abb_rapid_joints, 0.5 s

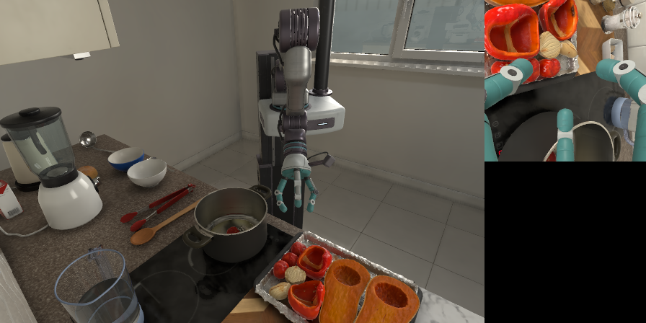R joints 10 53 142 -67 61, 463 -71 168, 78 -14 -61, 14 -91 39, 56, tips 0 -36 123, 30 17 124, -30 17 124. Torso joints 843. Camera 973 -212 591, -87 3 -49, 7 100 -7
MoveAbsJ [10.1,52.6,142.1,-67.2,60.8], vmax, fine, tool0;
g_MoveTo 56.1;
Set_thumb [0.0,-35.6,123.3];
Set_index [29.7,17.2,123.6];
Set_middle [-29.7,17.2,123.6];
Set_torso [842.9];

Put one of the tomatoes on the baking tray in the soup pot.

MoveAbsJ [8.5,73.5,140.7,-89.2,47.4], vmax, fine, tool0;
g_MoveTo 54.1;
Set_thumb [0.0,-34.0,123.3];
Set_index [29.0,16.6,122.5];
Set_middle [-29.4,17.1,122.5];
